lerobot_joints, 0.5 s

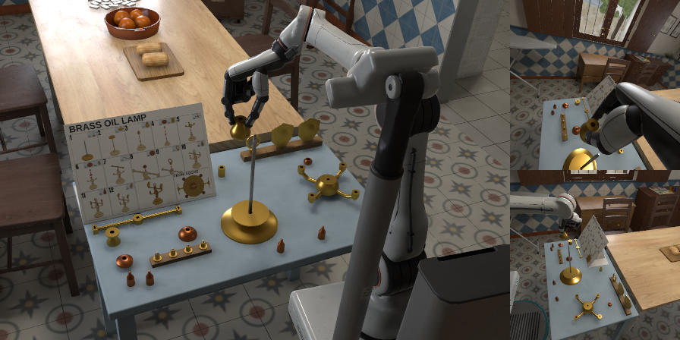R joints -7 6 90 14 90 -81, 529 230 1153, -27 16 -95, 50 86 0, 9, tips 21 45 176, 22 87 178, 9 64 89, -14 60 80, -31 59 72. Torso joints 462. Camera -686 578 1975, 75 -24 -62, -27 -96 5
{"j1.pos": -7.4, "j2.pos": 6.5, "j3.pos": 89.5, "j4.pos": 14.1, "j5.pos": 89.9, "j6.pos": -80.5, "grip.pos": 7, "thumb_x.pos": 20.8, "thumb_y.pos": 44.9, "thumb_z.pos": 176.3, "index_x.pos": 21.8, "index_y.pos": 87.2, "index_z.pos": 178.5, "middle_x.pos": 8.9, "middle_y.pos": 63.9, "middle_z.pos": 88.9, "ring_x.pos": -13.9, "ring_y.pos": 60.4, "ring_z.pos": 79.8, "little_x.pos": -31.0, "little_y.pos": 59.1, "little_z.pos": 72.5, "t1.pos": 462.1}

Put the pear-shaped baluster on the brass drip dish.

{"j1.pos": -1.2, "j2.pos": 9.2, "j3.pos": 87.4, "j4.pos": 14.6, "j5.pos": 93.7, "j6.pos": -87.3, "grip.pos": 0, "thumb_x.pos": 24.8, "thumb_y.pos": 62.9, "thumb_z.pos": 171.3, "index_x.pos": 24.6, "index_y.pos": 68.2, "index_z.pos": 171.6, "middle_x.pos": 8.7, "middle_y.pos": 63.9, "middle_z.pos": 88.8, "ring_x.pos": -14.9, "ring_y.pos": 61.4, "ring_z.pos": 78.7, "little_x.pos": -30.3, "little_y.pos": 58.6, "little_z.pos": 73.0, "t1.pos": 462.2}
